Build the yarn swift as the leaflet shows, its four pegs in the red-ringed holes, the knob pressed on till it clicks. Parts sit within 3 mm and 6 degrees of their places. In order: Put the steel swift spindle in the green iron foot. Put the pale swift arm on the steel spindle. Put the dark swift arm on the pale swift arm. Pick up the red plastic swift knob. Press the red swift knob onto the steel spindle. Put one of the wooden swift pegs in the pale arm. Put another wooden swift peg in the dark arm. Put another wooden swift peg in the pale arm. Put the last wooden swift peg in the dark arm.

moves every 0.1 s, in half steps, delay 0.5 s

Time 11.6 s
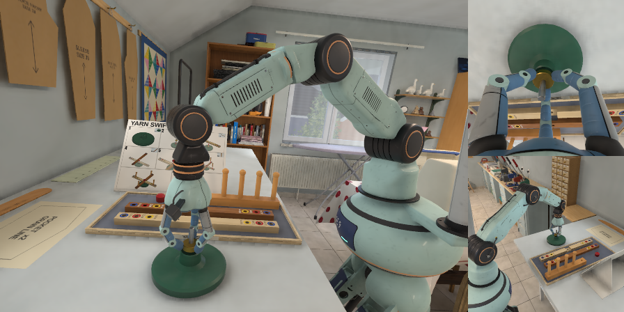C513 R480574359504600502419502558029t500473646i517509645m481511645e548473390

Rt500511496i495494497m505493497
Rt500501500i499500500m501500500
Rt500498500i502501500m498501500
Rt500496500i504502500m496502500
Rt500492500i511506501m491505500
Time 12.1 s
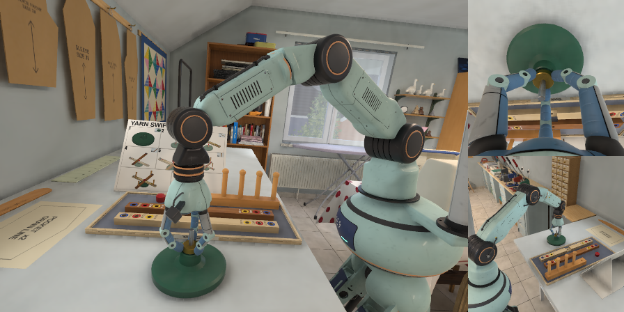C513 R480575359504600502419502558030t500472647i517509645m481511646e548473390

Rt500491500i512507501m490505501
Rt500497500i509506501m493504501
hold
Ri501501500
hold
R500486500
R500464500
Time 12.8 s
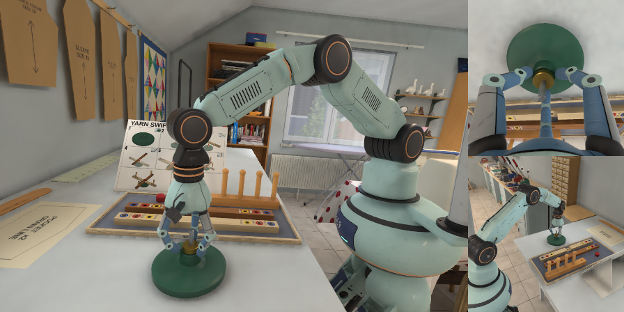C513 R480576359504600502419502558048t500465647i526514646m473515646e548473390

R501452502497500503500
R503454507489500511500
R504466516481504517500
R506478519476508521500
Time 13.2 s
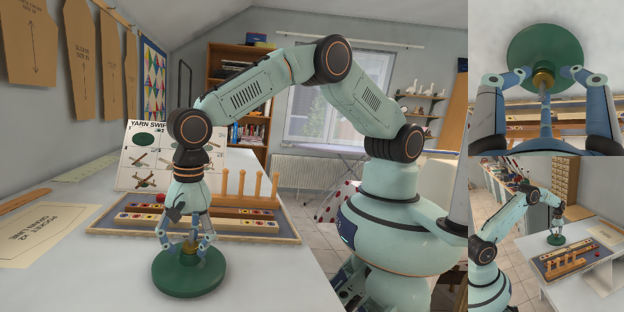C513 R480575359504600502419502558053t500465647i530517646m470517647e548473390

R506488519477512523500
R504494520476516521500
R506500524476520519500
R508506529477520518500
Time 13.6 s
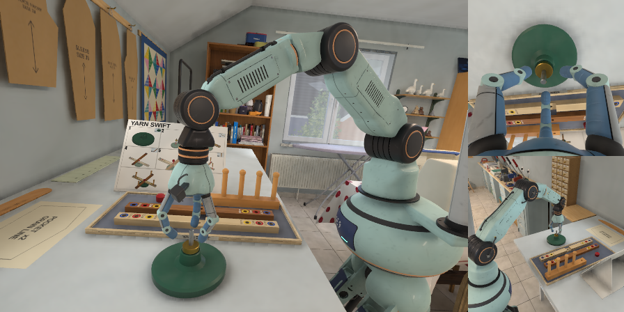C513 R480566360498600496419501558053t500465647i530517646m470517647e551466392

R508510534477522516500
R508512538476524515500
R509514546481526510500
R509516553484530503500
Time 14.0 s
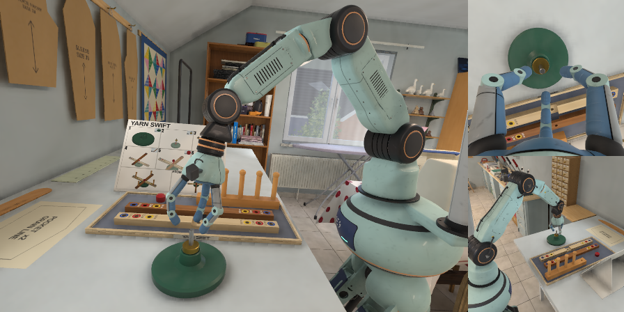C513 R481564363481596480425499566053t500465647i530517646m470517647e558454400

R511518552489532494500
R508518549496530486500
R506514541504526479500
R504512535509524475500
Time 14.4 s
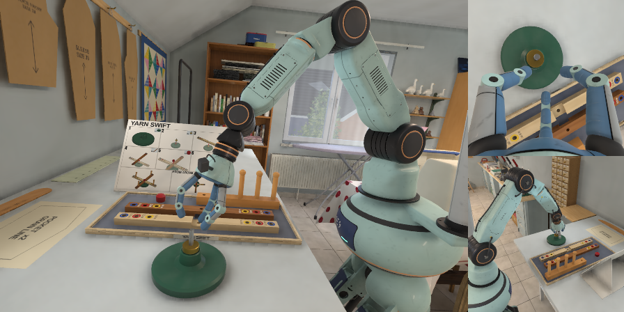C513 R482566371465588469438503578053t500465647i530517646m470517647e562449407

R505512533513524475500
R504512531515522474500
R502510530514520472500
R502508530514520472500
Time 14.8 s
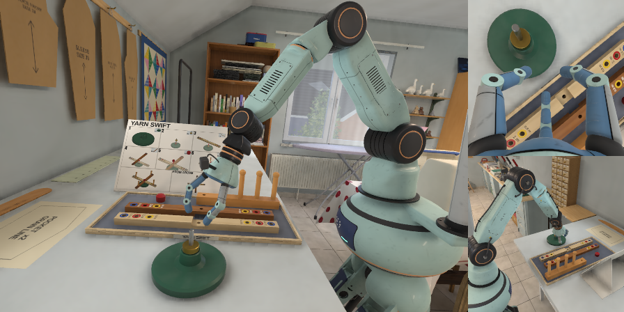C513 R484569382464589472457511590053t500465647i530517646m470517647e563448411

R502510530517520473500
R502510530516520476500
R503510527514520481500
R502508521508516488500
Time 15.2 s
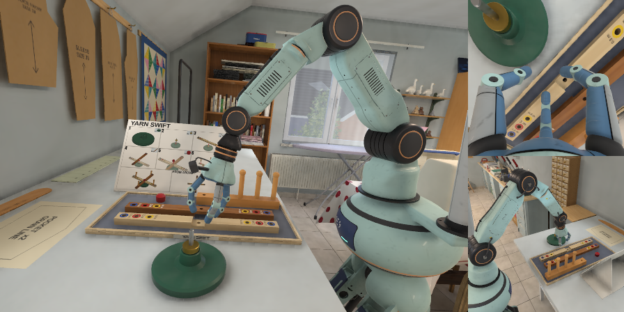C513 R486572389478596485475510596053t500465647i530517646m470517647e560450411

R501504513504510494500
hold
R501500502
hold
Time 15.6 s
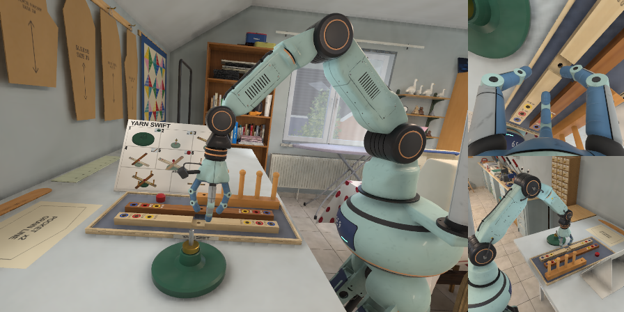C513 R487574396496600497491502600053t500465647i530517646m470517647e555455410

hold
Rt500510500i517510501m484510501
Ri518511502m482511502
Ri518511501m482511501
Ri517510499m482510499
